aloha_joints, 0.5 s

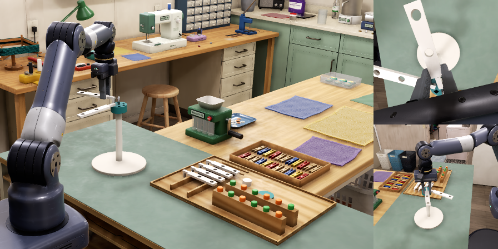R joints -31 47 45 -1 88 -80, 560 304 263, 2 0 -100, 93 37 1, 22. Torso joints 581. Base. Camera -689 -1161 869, 71 61 -35, 66 -75 4
[-0.550, 0.821, 0.777, -0.011, 1.531, -1.404, 0.20, 0.581, 0.000, 0.000, 0.000]

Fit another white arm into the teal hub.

[-0.550, 0.829, 0.802, -0.011, 1.498, -1.403, 0.00, 0.581, 0.000, 0.000, 0.000]
